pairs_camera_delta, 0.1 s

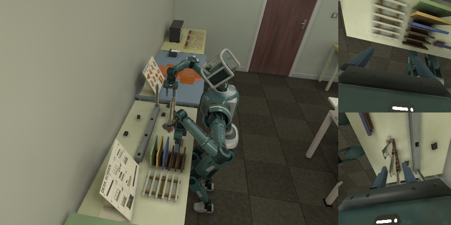R 8 -142 1932, -5 81 59, -99 -14 10, 41. L 52 187 1443, -5 81 58, 16 -57 81, 110. Base. Camera 1342, 5 -81 -58

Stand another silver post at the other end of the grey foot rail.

R: position x=+11 y=+29 z=-12 rotation rx=-0.3 ry=+0.1 rz=-0.2 | L: position x=+0 y=+0 z=+0 | base forward=+0 left=+0 turn_left=+0.0
